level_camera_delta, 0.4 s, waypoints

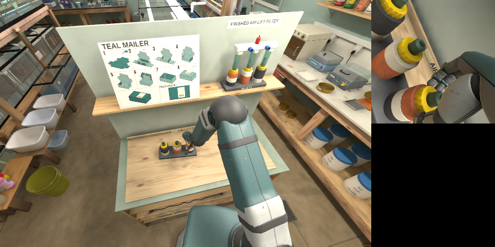R 26 805 524, 19 97 13, -57 0 82, 46, tips 14 16 125, 22 77 126, 4 78 126. Base. Head 14 49. Camera 1808, 0 76 65, 100 0 0

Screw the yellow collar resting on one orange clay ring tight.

R499499500504492495499t501502500i499498500m500497500 B500500501
